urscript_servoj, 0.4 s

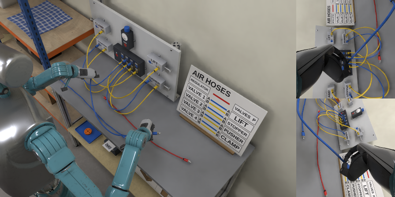R joints 0 49 6 125 52 -62 -25, 452 -339 206, 39 -18 -90, 71 68 17, 0, tips 18 37 106, 21 53 108, 7 45 62. L joints 30 19 -39 128 -1 -92 -11, 476 133 227, 47 42 -78, -73 68 -7, 0, tips 18 -38 106, 20 -53 108, 6 -45 63. Torso joints 391. Base. Camera -80 -834 1337, 45 45 -77, 70 -71 0
servoj([0.0080, 0.8624, 0.1129, 2.1872, 0.8993, -1.0750, -0.4415]) # right
rq_move(255) # right
set_thumb([0.018, 0.037, 0.106]) # right
set_index([0.021, 0.053, 0.108]) # right
set_middle([0.007, 0.045, 0.062]) # right
servoj([0.5176, 0.3286, -0.6774, 2.2347, -0.0231, -1.5986, -0.1948]) # left
rq_move(255) # left
set_thumb([0.018, -0.038, 0.106]) # left
set_index([0.020, -0.053, 0.108]) # left
set_middle([0.006, -0.045, 0.063]) # left
set_torso([0.391])
set_base([0.000, 0.000, 0.0000])

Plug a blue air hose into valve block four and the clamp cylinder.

servoj([0.2726, 0.8834, -0.0584, 2.1692, 1.1373, -1.1239, -0.5745]) # right
set_thumb([0.018, 0.044, 0.102]) # right
set_index([0.020, 0.047, 0.104]) # right
servoj([0.6722, 0.4453, -0.5336, 2.2455, 0.3843, -1.5654, -0.4392]) # left
set_thumb([0.018, -0.047, 0.101]) # left
set_index([0.021, -0.044, 0.102]) # left
